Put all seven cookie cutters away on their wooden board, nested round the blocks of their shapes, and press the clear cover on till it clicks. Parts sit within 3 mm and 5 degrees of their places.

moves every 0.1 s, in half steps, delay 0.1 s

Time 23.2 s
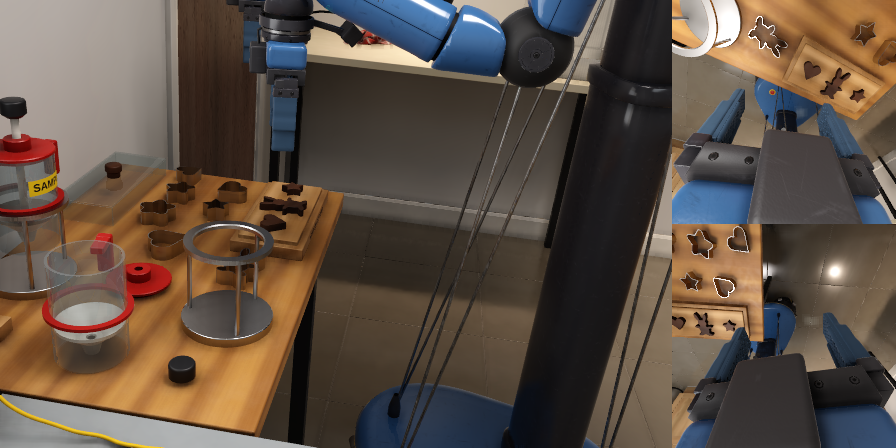C525 R468571576500600500489500599094e544536576 L488577483500600500489500599094e565538472

hold
B501503506
B504512520
B506523537
R499498490 L499502490 B508532551
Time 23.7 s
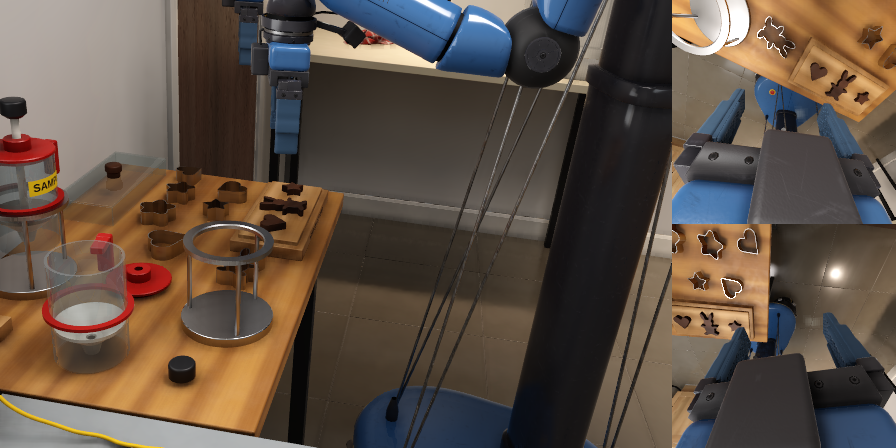C525 R465571569500600499485501599094e542536573 L490577477500600499485501599094e566538469

B510537558
B510537558
B508532551
B506523538
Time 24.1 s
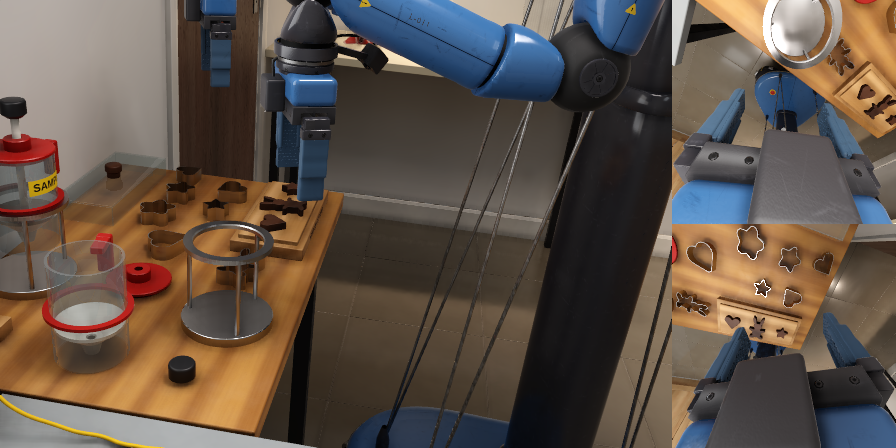C525 R457571526500600501468500595094e533536548 L497578440500600501468500595094e574538449

B503511520
hold
hold
hold
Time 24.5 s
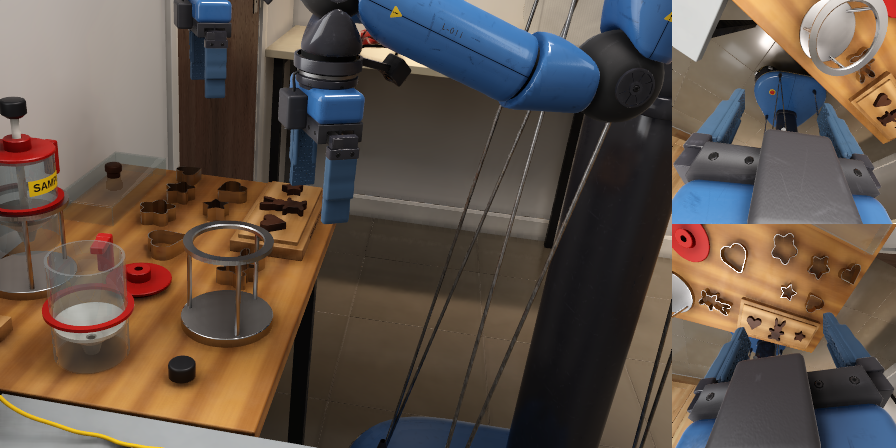C525 R458570516500600500463500593094e531536536 L502577432500600500463500593094e579538441

hold
hold
hold
hold
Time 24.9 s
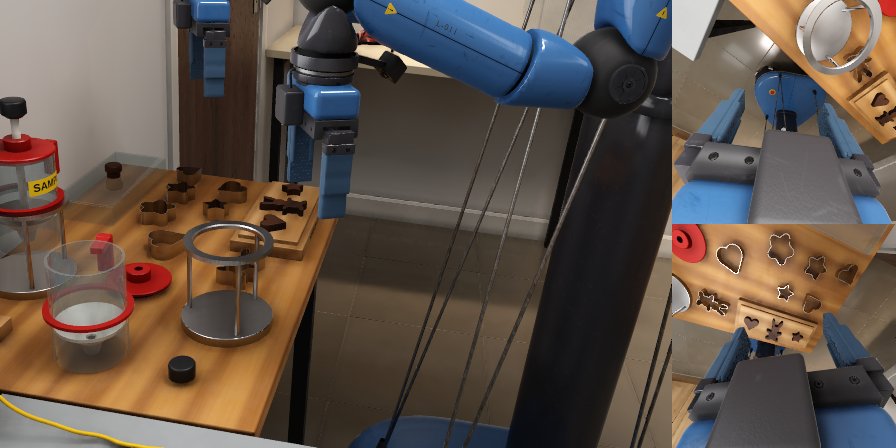C525 R457571516500600500463500593094e531536537 L501577433500600500463500593094e579538442

hold
hold
R499504504500502500464 L503498501
R504522505500508500500 L519498486500494500500
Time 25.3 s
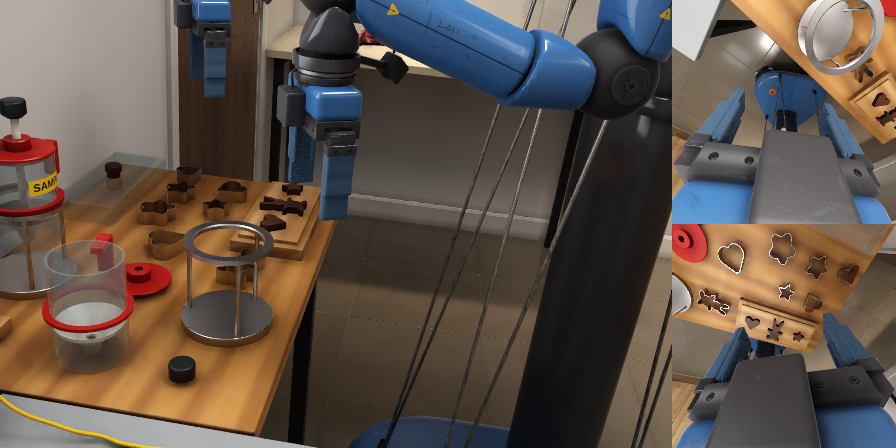C525 R457571516500600500463500593094e531536537 L502577433500600500463500593094e579538441

R511542507500516500500 L538498469500488500500
R514560510500522500500 L559496454500482500500
R515566514500526500500 L575494445500478500500
R512554513500522500500 L582494441500476500500
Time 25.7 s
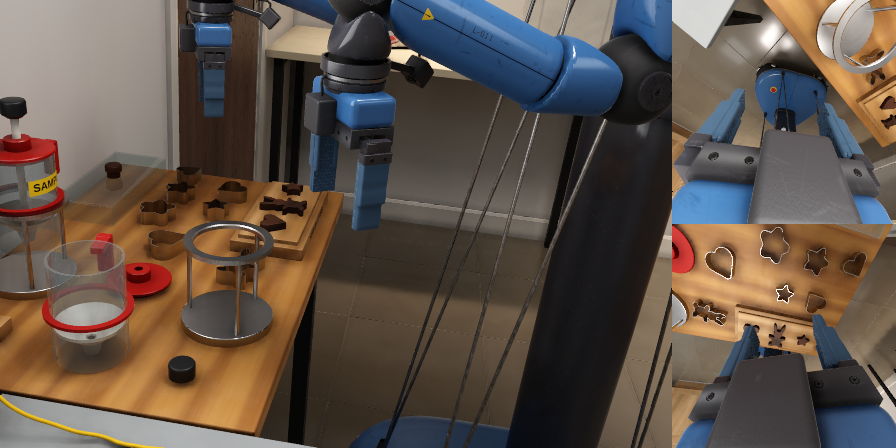C525 R459581518501600500476500597063e534537538 L511576425500600500453500588094e585539441

R507534510501514502500 L582494441500476500500
R504516505 L580494441498476501500
L578494442497476499500
R499500498 L572494444499478498500
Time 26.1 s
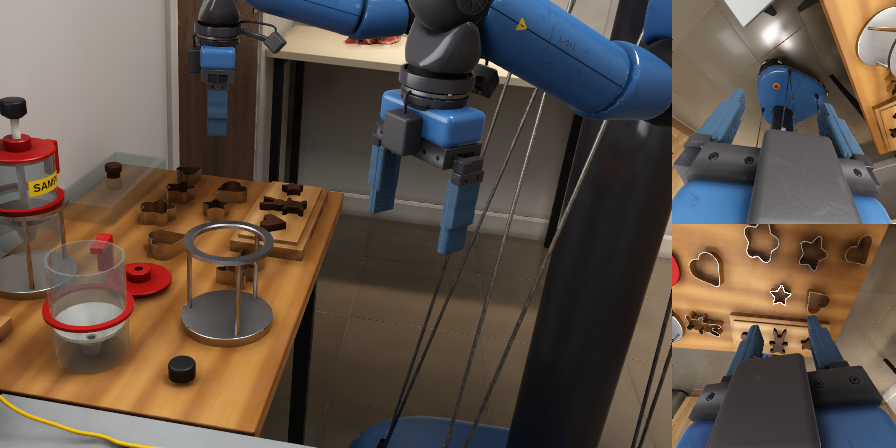C525 R461588520500600500485500599058e538537539 L529575412499600500438499578094e597539444

L566494450499480498500
L547496464497486499500
L531498478497490499500
L513498489
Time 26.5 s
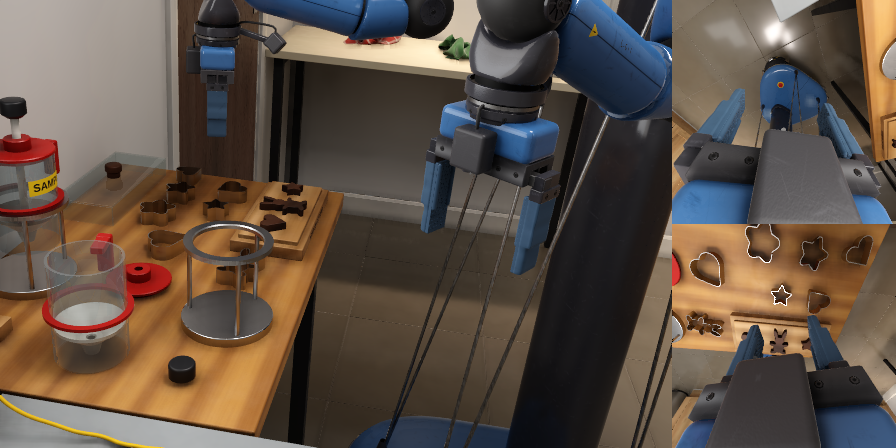C525 R461588520500600500485500599058e538537539 L542574402500600500428500570094e602539448

L503500497
L499500498500500500500
hold
hold
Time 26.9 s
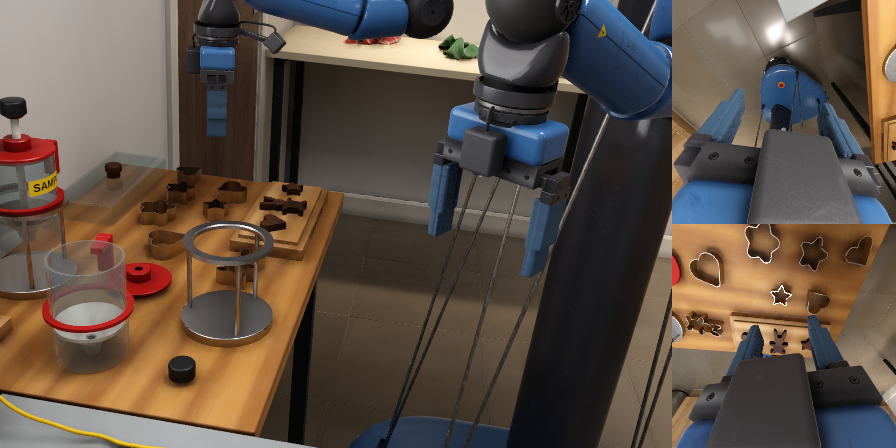C525 R461588520500600500485500599058e538537539 L543574401500600500427500569094e602539449

hold
hold
R500498500
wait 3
R500504500 L501502497
R500514500e500514500 L502514499e500514500
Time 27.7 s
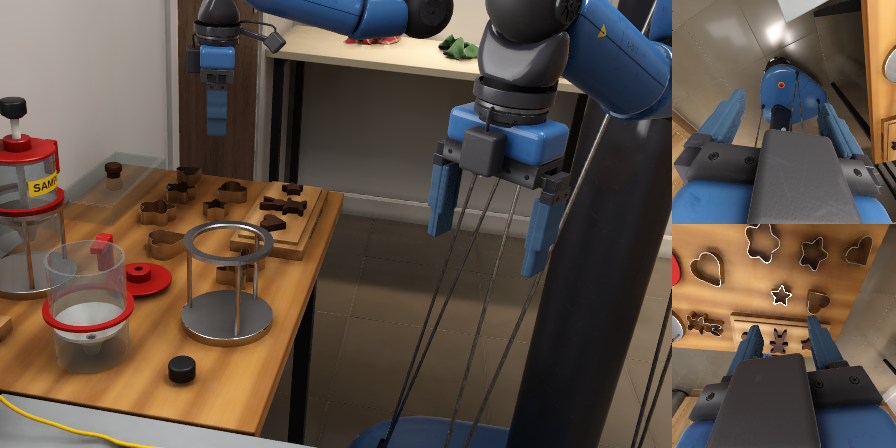C525 R461588520500600500485500599058e538537539 L543574401500600500427500569094e602539449

R502528499e500532500 L500530500e500532500
R502542499e500542500 L500542500e500542500
R500552500e500542500 L500550500e501542502
R500550500e500542500 L500548500e503540501
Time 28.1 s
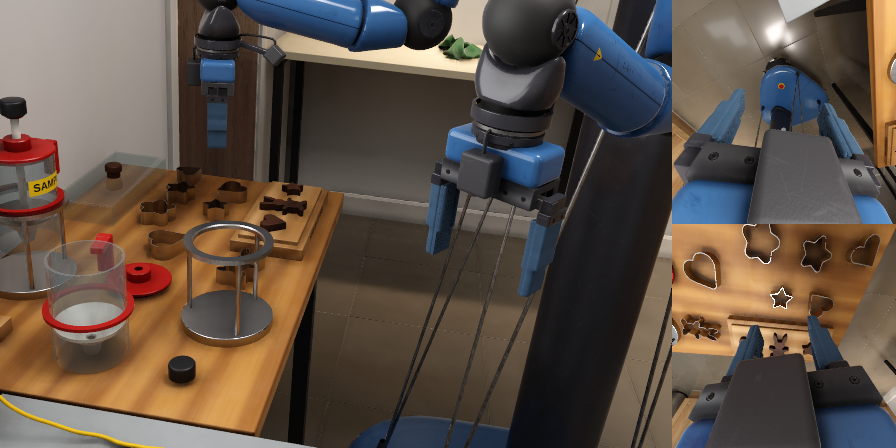C525 R461594520500600500485500599058e538543539 L543580401500600500427500569094e602545449

R500540500e500540500 L500540500e500540500
R500538500e500540500 L500540500e500540500
R500540500e500540500 L500540500e500540500
R500540500e500540500 L500538500e500540500
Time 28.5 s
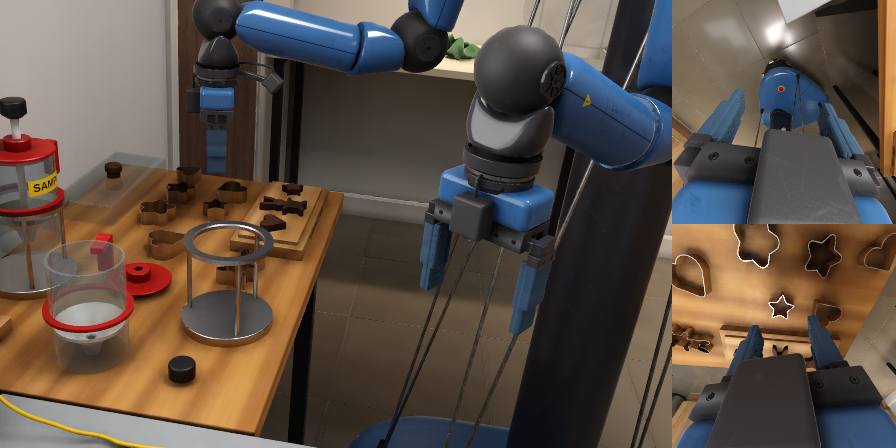C525 R461604520500600500485500599058e538552539 L543590401500600500427500569094e603554449

R500538500e500540500 L500538500e500540500
R500534500e500540500 L500536500e500540500
R500528500e498540501 L500528500e497540499
R500514500e498528501 L500514500e497528497
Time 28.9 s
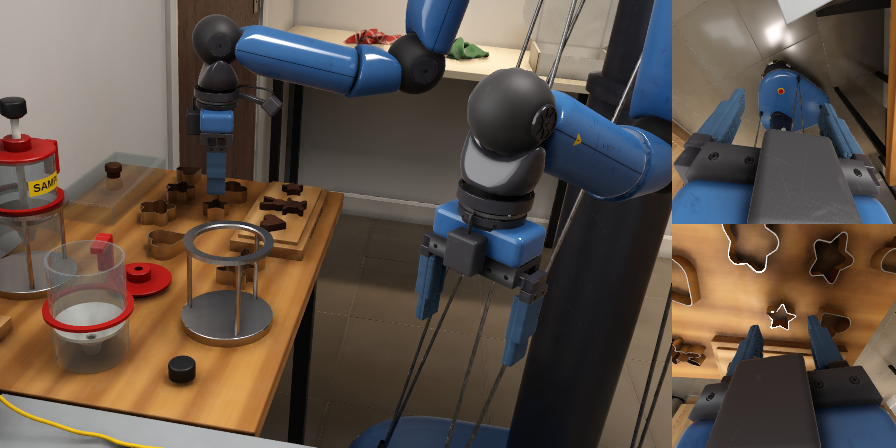C525 R461613520500600500485500599058e538561539 L543599401500600500427500569094e603562449

hold
hold
hold
hold
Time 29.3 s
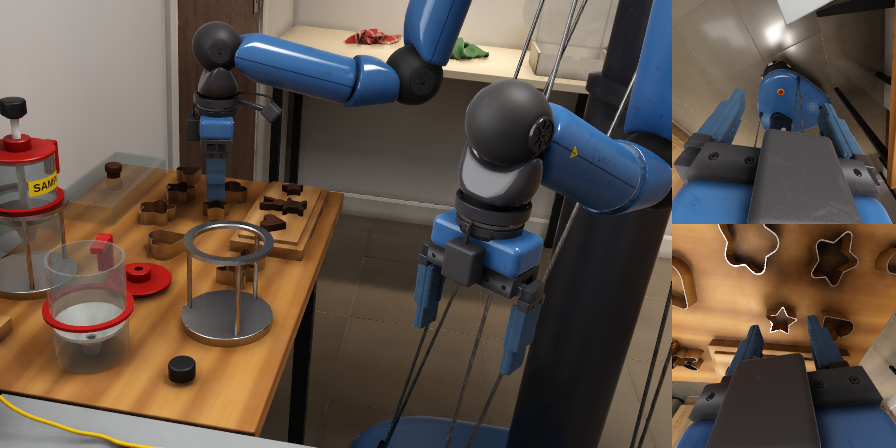C525 R461615520500600500485500599058e538565539 L543601401500600500427500569094e602566449

R501524497497502499500
R503544497
R502538499
R500524500500500500479
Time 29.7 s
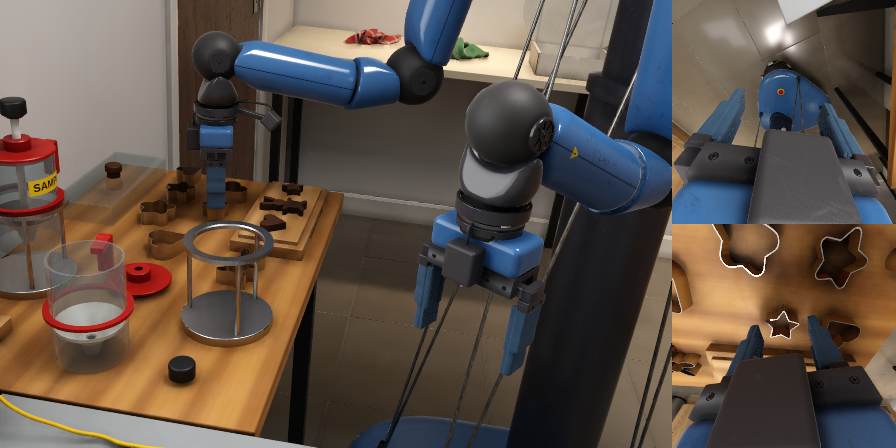C525 R461619519500600499486501599058e538565539 L543601401500600500427500569094e602566449

R500512500
R502504499
R502502499
hold
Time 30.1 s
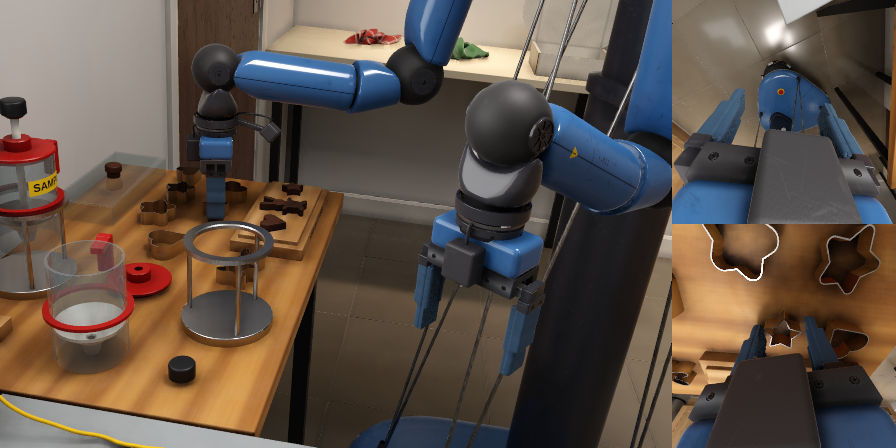C525 R461623519501600499486501599044e538565539 L543601401500600500427500569094e602566449

hold
hold
R500500500500500500494
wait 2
R500478500
R505456503
R526440515
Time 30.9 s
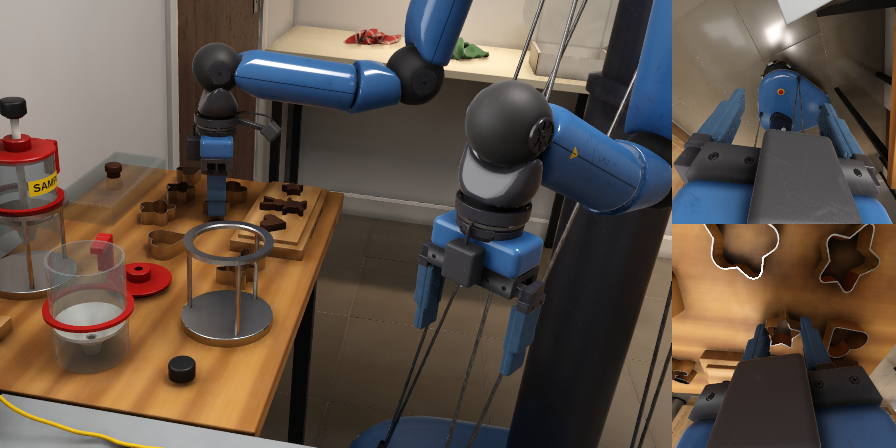C525 R461621519500600499486501599041e538565539 L543601401500600500427500569094e602566449

R547438529500498500500
R567456540
R580482546
R579496544502500499500
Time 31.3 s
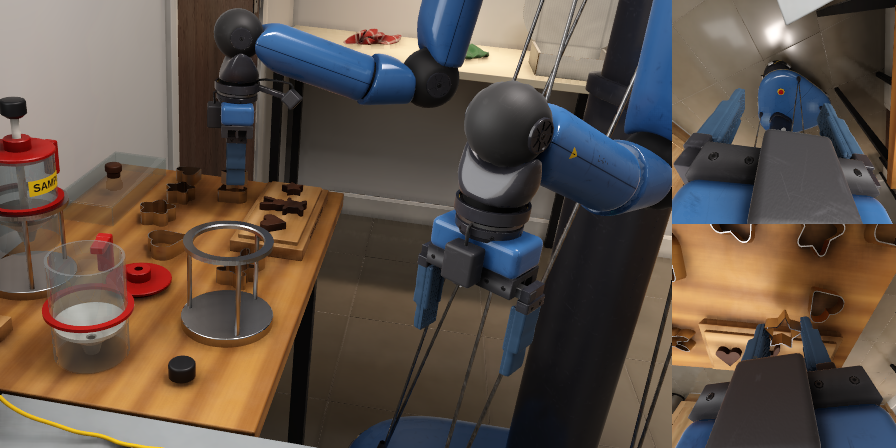C525 R470609525500600499485501599041e547566542 L543601401500600500427500569094e602566449

R569500539
R549500529 L500500500
R531500518
R513500508
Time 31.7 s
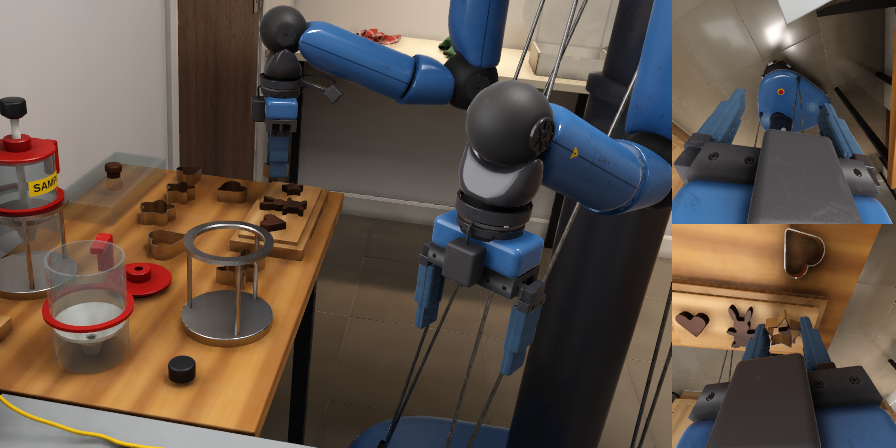C525 R485609533500600500485500599041e563566545 L543601401500600500427500569094e602566449

R503500503500498500500
hold
hold
R513502502
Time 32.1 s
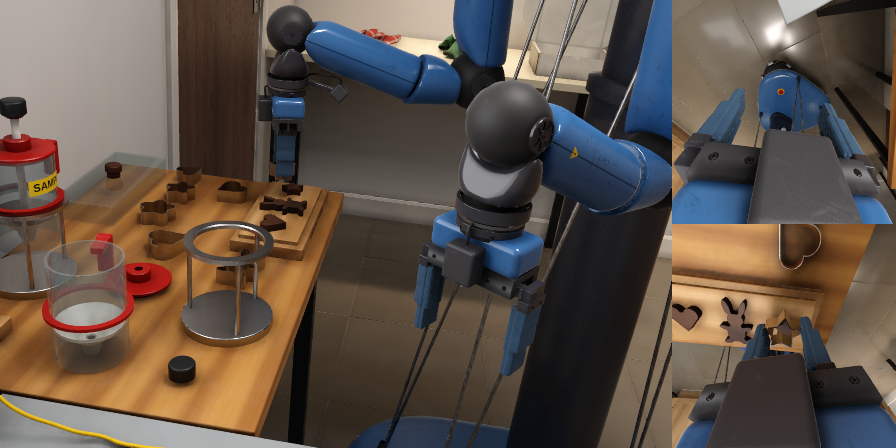C525 R487609534500600500484500599041e565566545 L543601401500600500427500569094e602566449

R524504503
R522508504
R516510503
R509512501
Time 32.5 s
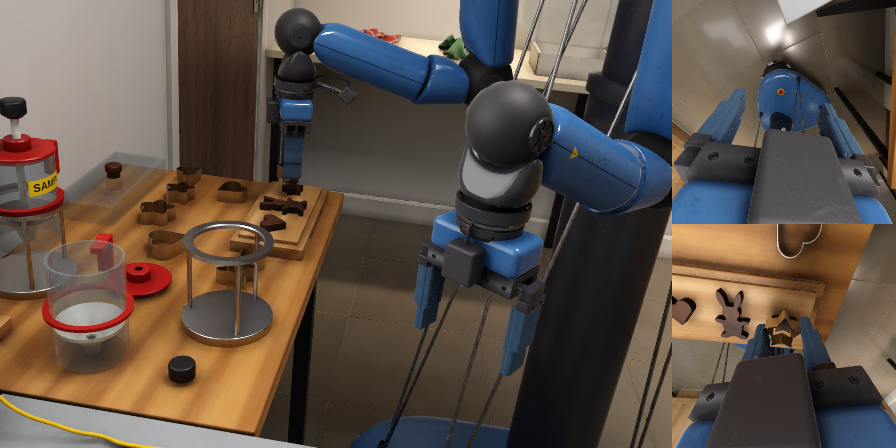C525 R490610535500600500484500599041e569565545 L543601401500600500427500569094e602566449

R504518501
R502524499
R500526500500500500510
R500518500500500500508
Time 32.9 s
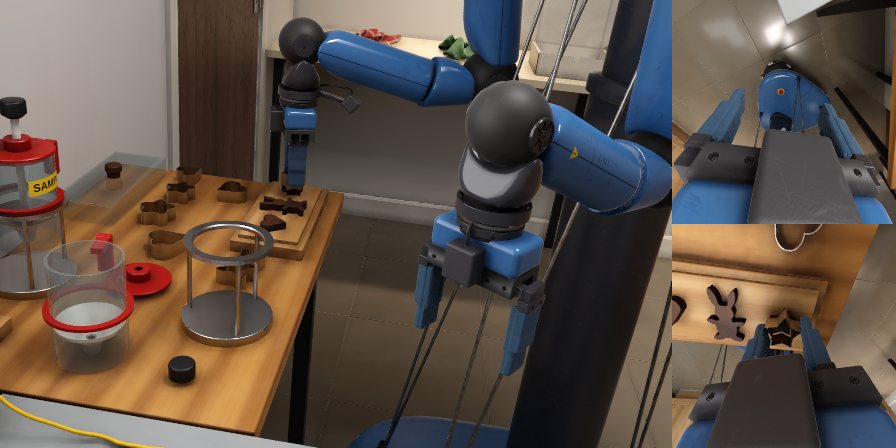C525 R492614535500600500484500599041e570565546 L543601401500600500427500569094e602566449

R500508500
hold
hold
hold
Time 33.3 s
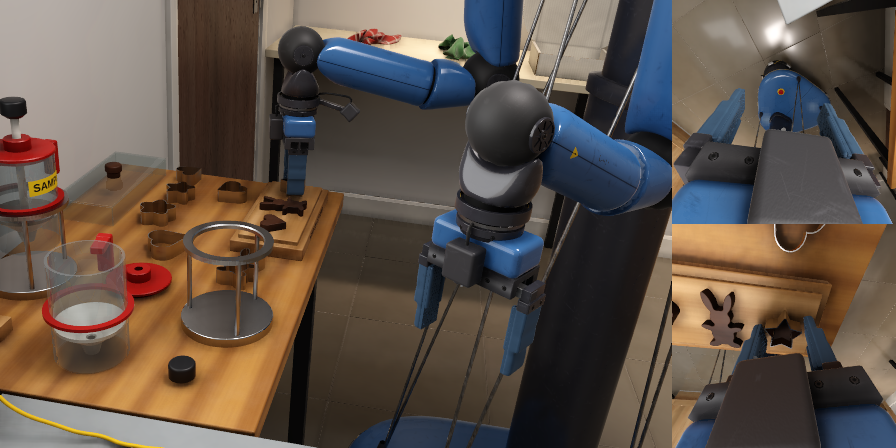C525 R492616535500600500484500599049e571565546 L543601401500600500427500569094e602566449

hold
R500480500
R495462504500504500511
R467468515500522500500
R435484527500540500500
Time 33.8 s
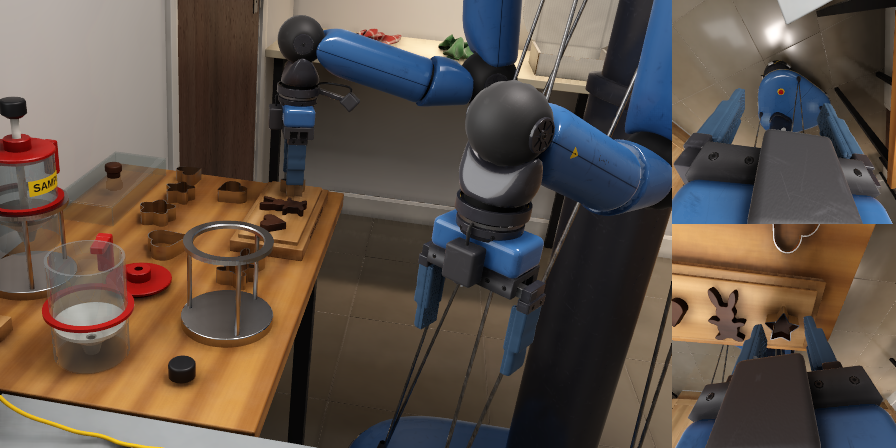C525 R490611536500600500487500599049e570565545 L543601401500600500427500569094e602566449

R416494533500548500500
R409498537502552499500
R408500540502554499500
R407500538500554500500
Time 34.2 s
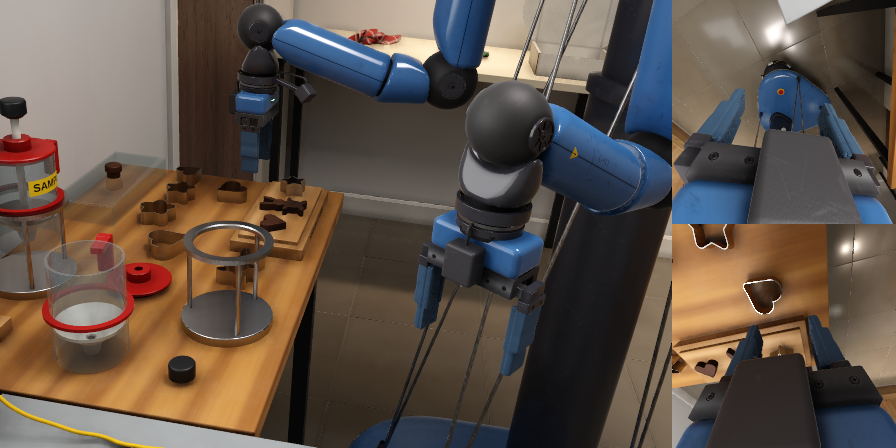C525 R472610543500600500525500597060e553566544 L543601401500600500427500569094e602566449

R407498538500554500500
R411500537500554500500
R418506534501550502500
R431514528501542502500
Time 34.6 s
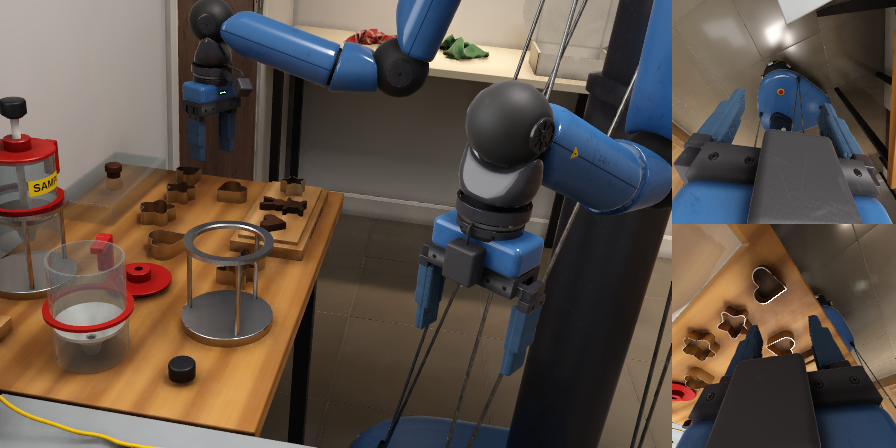C525 R452611552501600500562500579060e532563545 L543601401500600500427500569094e602566449

R457520518501530502500
R483522507501520502500
R496514501
R500504500
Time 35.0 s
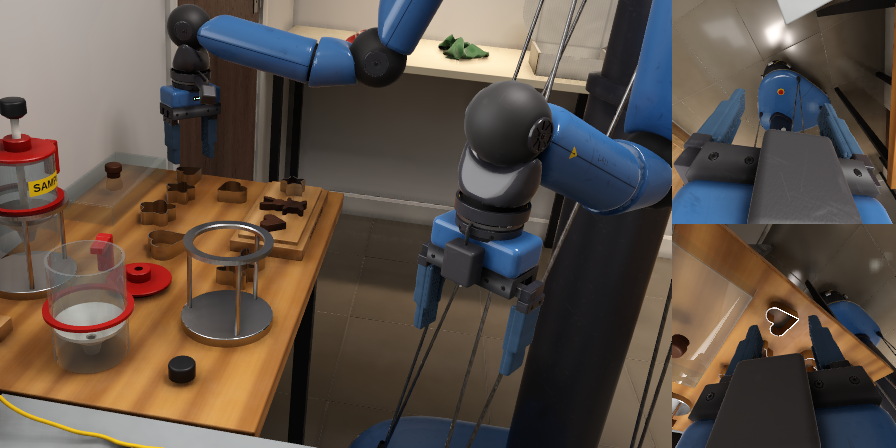C525 R444615555500600500577500564060e523560547 L543601401500600500427500569094e602566449

R500500500500500500500
hold
R500504500
R501520497
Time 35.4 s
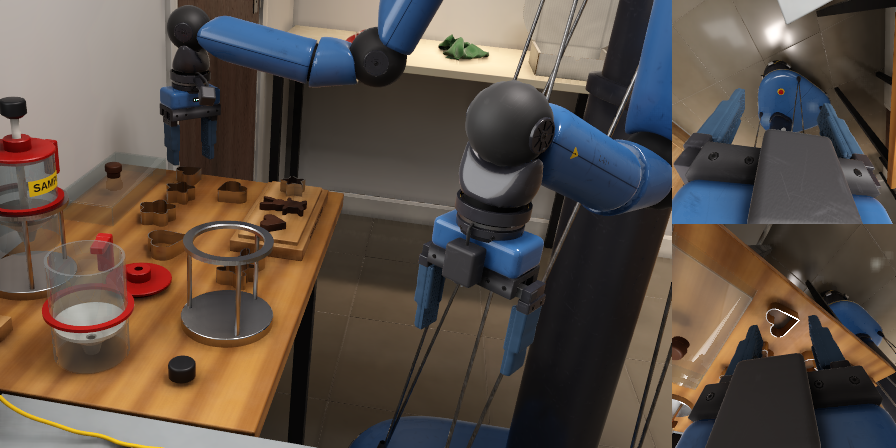C525 R444615555500600500577500564060e523560547 L543601401500600500427500569094e602566449

R501536497
R500534500
R500522500500500500479
R500512500
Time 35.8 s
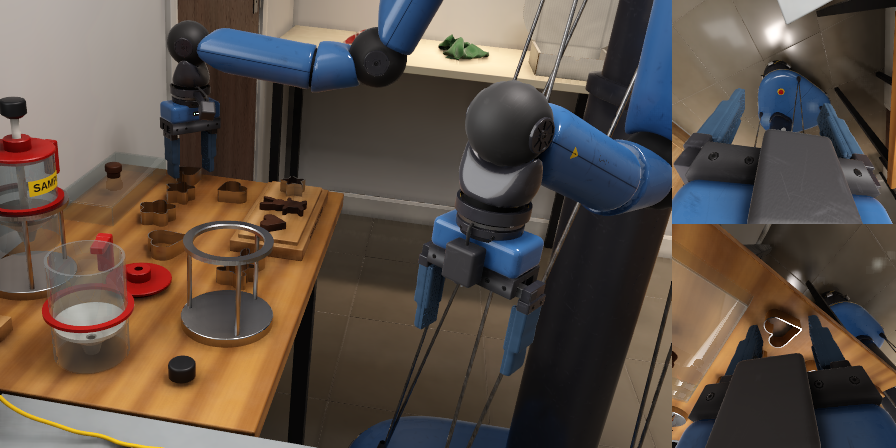C525 R444622555500600500577500564060e523560547 L543601401500600500427500569094e602566449

hold
hold
hold
R500500500
R500500500500500500494
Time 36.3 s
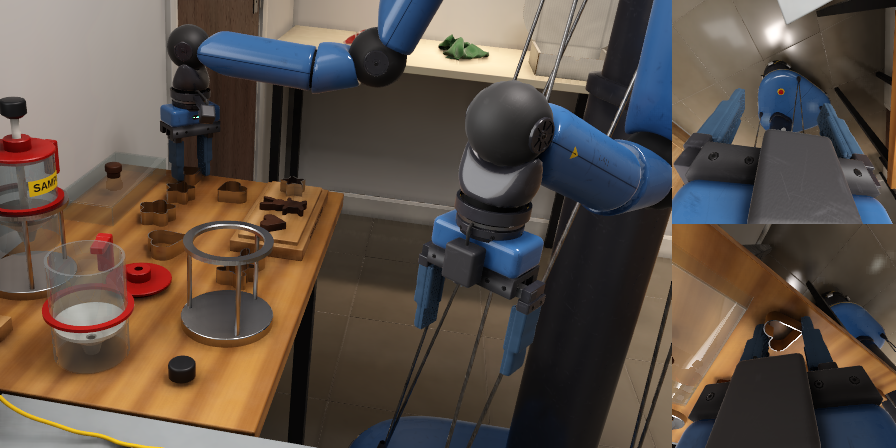C525 R444623555500600500577500564044e523560547 L543601401500600500427500569094e602566449

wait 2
R501476497500506500500
R505450494500512500500
R522438476500520500500
R540438454500530500500
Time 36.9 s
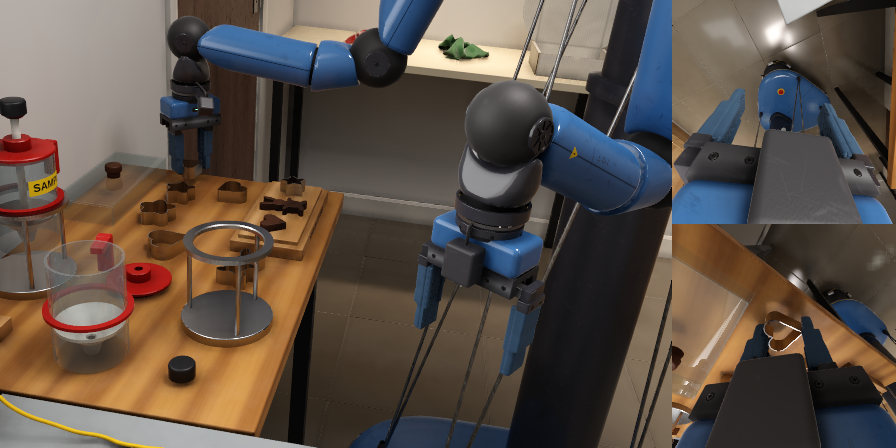C525 R444618554500600500580500560044e524561547 L543601401500600500427500569094e602566449

R557460436500534500500
R566484425500534500500
R569498420499534498500
R567500420499534498500
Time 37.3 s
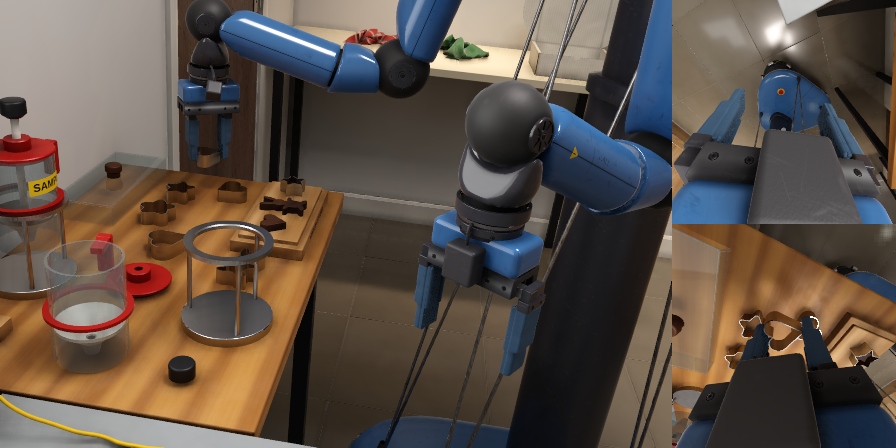C525 R455609541499600500592500539044e534564543 L543601401500600500427500569094e602566449

R567502420499534498500
R570502421498534501500
R570500421498534501500
R567500420499532498500
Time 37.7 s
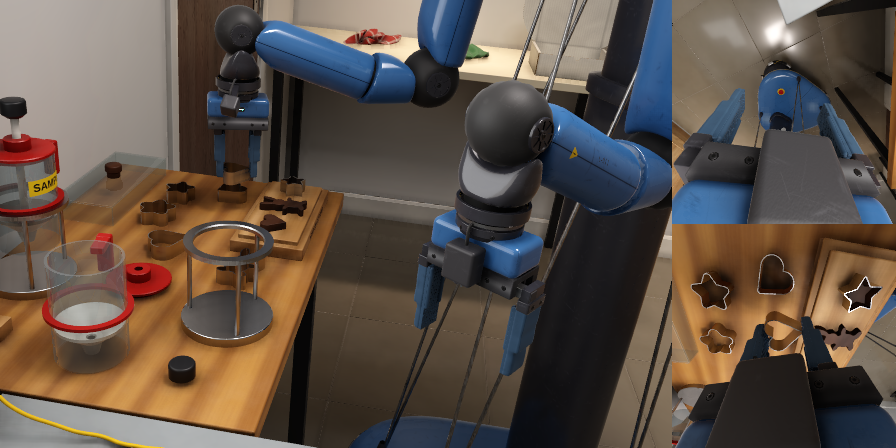C525 R470609524500600500599500514044e547566541 L543601401500600500427500569094e602566449

R563500426499530498500
R555502434498528501500
R539502452498522501500
R526500469499514498500
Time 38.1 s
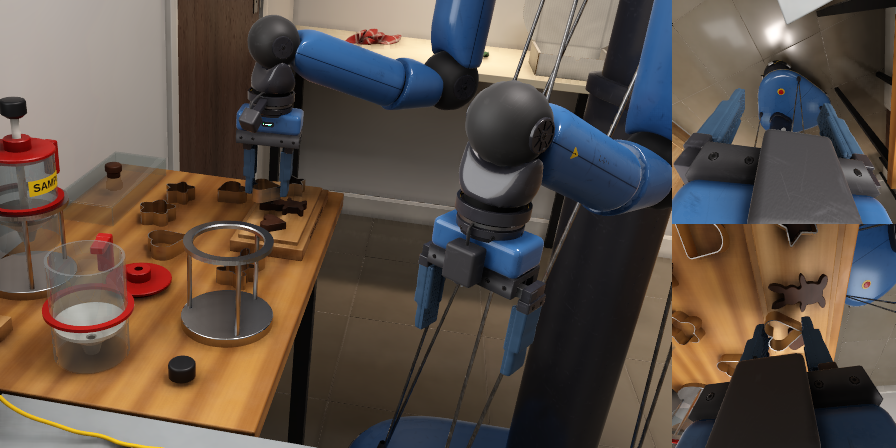C525 R484609507500600501600501491044e554566543 L543601401500600500427500569094e602566449

R512500486
R503500495
hold
hold
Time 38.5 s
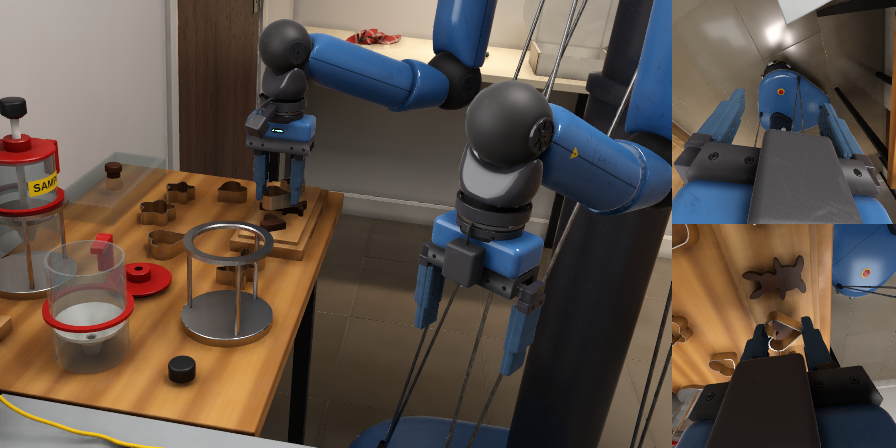C525 R487609503500600500599500485044e554566543 L543601401500600500427500569094e602566449

R498502488
R497504478
R497506478
R497510484
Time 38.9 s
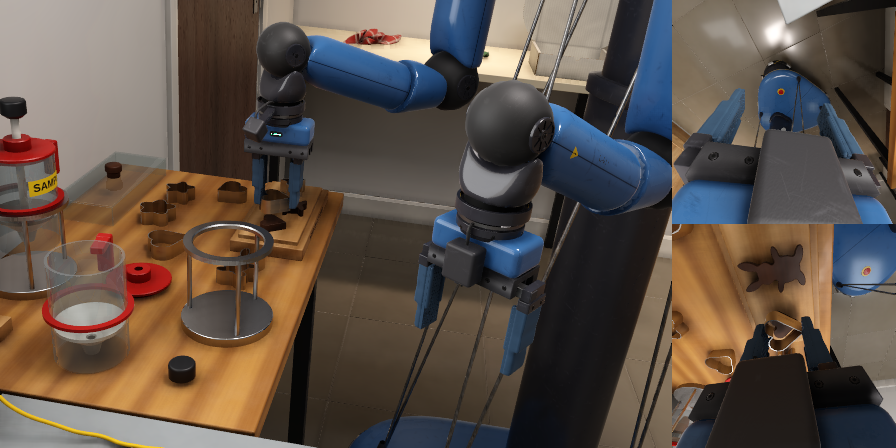C525 R487610500500600500599500485044e553566542 L543601401500600500427500569094e602566449

R499514490498500501500
R501516496
R500522500
R501526502500500500510
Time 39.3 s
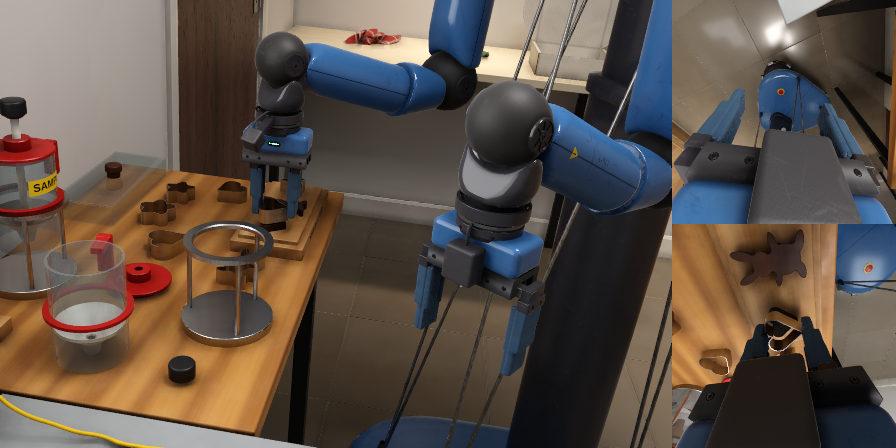C525 R486613498500600500599500485044e552566542 L543601401500600500427500569094e602566449

R500518500500500500508
R500508500
hold
hold
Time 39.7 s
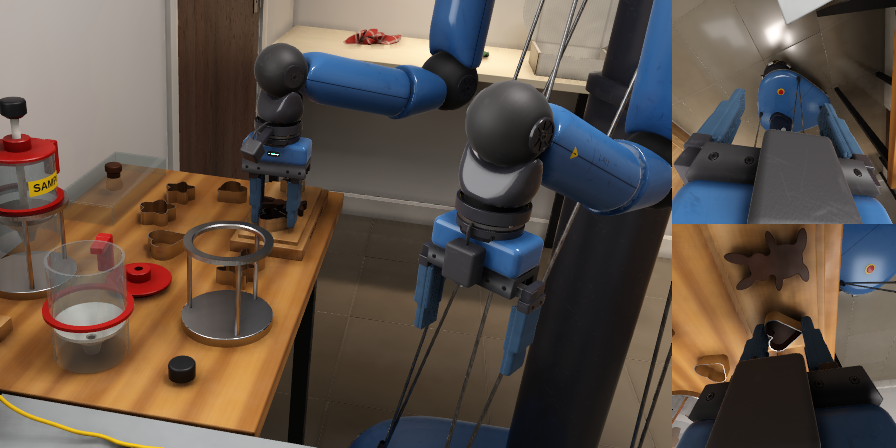C525 R486616498500600500599500485051e553566542 L543601401500600500427500569094e602566449

hold
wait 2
R499480498
R498464492500502500510
R489468464500510500500
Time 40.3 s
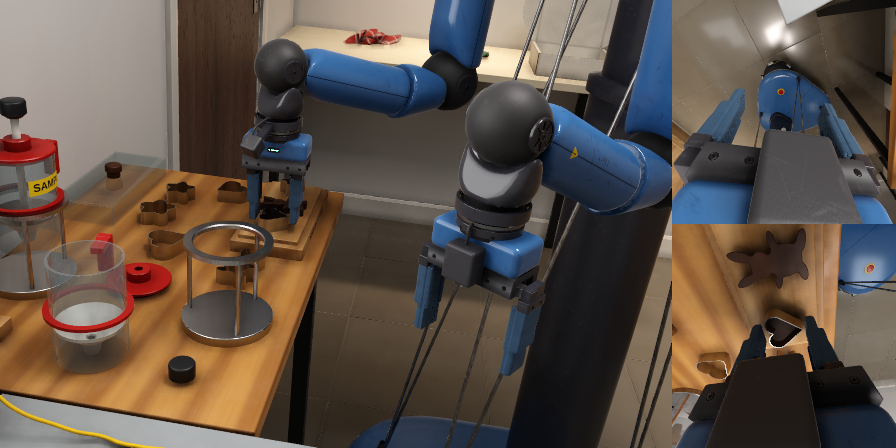C525 R486614498500600500599500485052e553566542 L543601401500600500427500569094e602566449

R478480431500516500500
R472490412500518500500
R470500411500520500500
R473508420500518500500
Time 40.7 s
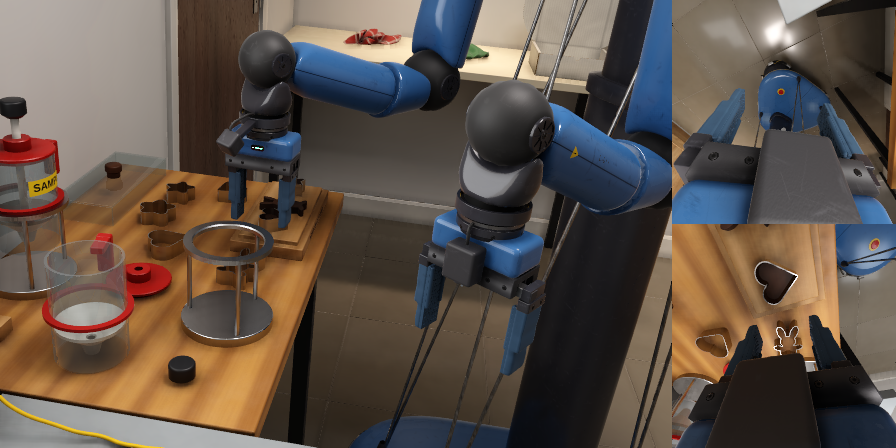C525 R481610483500600500596500473062e544565534 L543601401500600500427500569094e602566449

R480514435500514500500
R489520459500510500500
R495520483498508501500
R498512494
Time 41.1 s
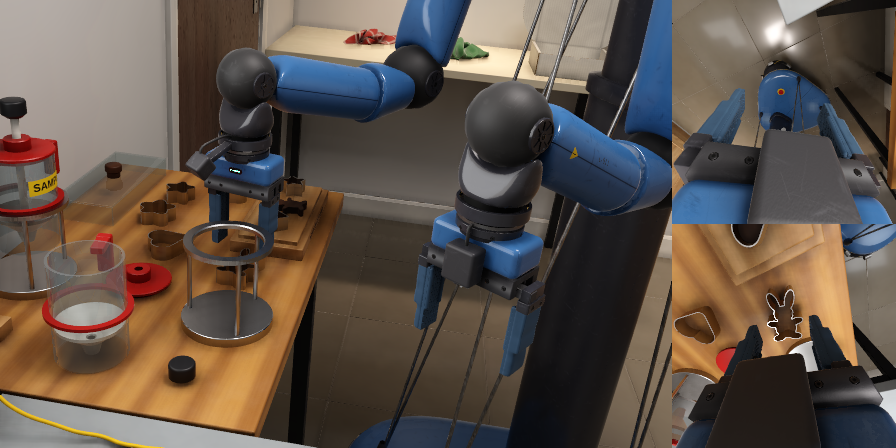C525 R477614471500600501593500464062e536562525 L543601401500600500427500569094e602566449

hold
R500500500
hold
R500504500
R500522500
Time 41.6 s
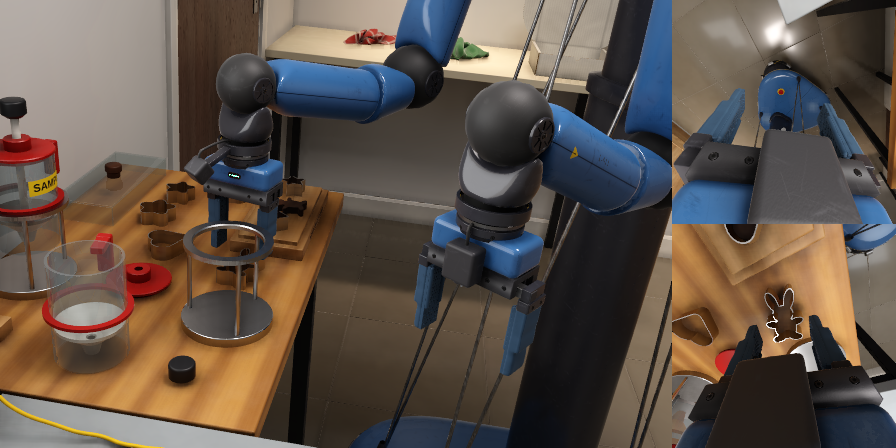C525 R477615471500600500593500462062e536562525 L543601401500600500427500569094e602566449

R503538501
R503534501
R500522500500500500487
R500512500
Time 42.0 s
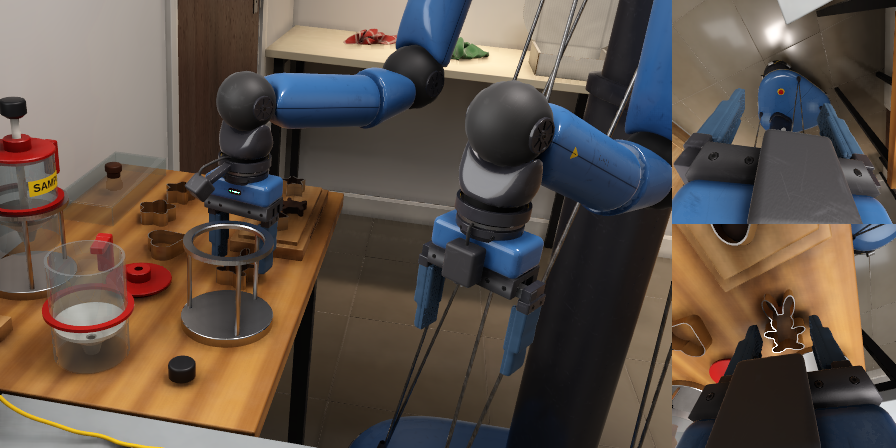C525 R477621471500600500593500463062e536562525 L543601401500600500427500569094e602566449

R500506500
R500502500
hold
hold
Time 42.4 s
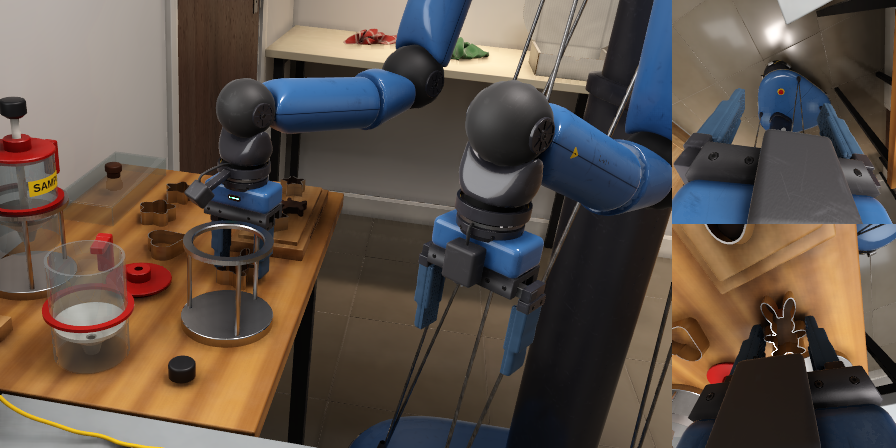C525 R477623471500600500593500463052e536562525 L543601401500600500427500569094e602566449

R500502500500500500495
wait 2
R501478502500486500500
R502452506500468500500
R502432518500444500500
R506426538502426499500
